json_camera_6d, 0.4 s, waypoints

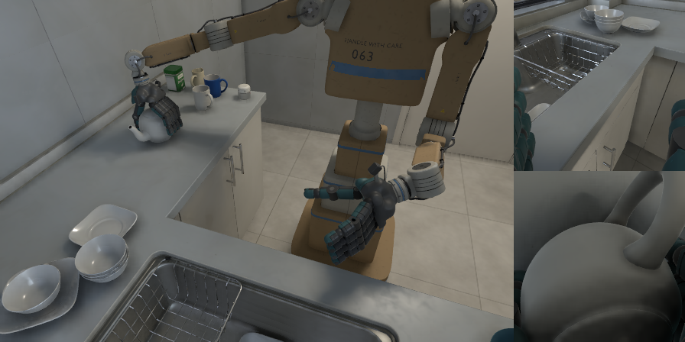R -406 -182 1326, 17 86 49, 96 -3 -27, 141, tips 0 -90 181, 43 76 185, 14 76 185, -14 76 185, -43 76 185. L 171 120 819, -92 37 8, -18 -63 76, 156, tips 0 97 180, 43 -93 183, 14 -93 183, -14 -93 183, -43 -93 183. Camera 738, -4 -77 -63
{"right": {"position": [-0.406, -0.182, 1.326], "rotation": [0.216, -0.517, 0.829, 0.962, -0.032, -0.270], "gripper": 0.141, "thumb": [0.000, -0.090, 0.181], "index": [0.043, 0.076, 0.185], "middle": [0.014, 0.076, 0.185], "ring": [-0.014, 0.076, 0.185], "little": [-0.043, 0.076, 0.185]}, "left": {"position": [0.171, 0.120, 0.819], "rotation": [-0.333, -0.685, -0.649, -0.185, -0.627, 0.757], "gripper": 0.156, "thumb": [0.000, 0.097, 0.180], "index": [0.043, -0.093, 0.183], "middle": [0.014, -0.093, 0.183], "ring": [-0.014, -0.093, 0.183], "little": [-0.043, -0.093, 0.183]}}

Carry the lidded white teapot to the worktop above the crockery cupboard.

{"right": {"position": [-0.407, -0.183, 1.325], "rotation": [0.215, -0.515, 0.830, 0.963, -0.031, -0.269], "gripper": 0.143, "thumb": [0.000, -0.091, 0.181], "index": [0.043, 0.078, 0.185], "middle": [0.014, 0.077, 0.185], "ring": [-0.014, 0.078, 0.185], "little": [-0.043, 0.078, 0.185]}, "left": {"position": [0.171, 0.120, 0.819], "rotation": [-0.332, -0.685, -0.649, -0.185, -0.627, 0.757], "gripper": 0.156, "thumb": [0.000, 0.096, 0.180], "index": [0.043, -0.093, 0.183], "middle": [0.014, -0.093, 0.183], "ring": [-0.014, -0.093, 0.183], "little": [-0.043, -0.093, 0.183]}}
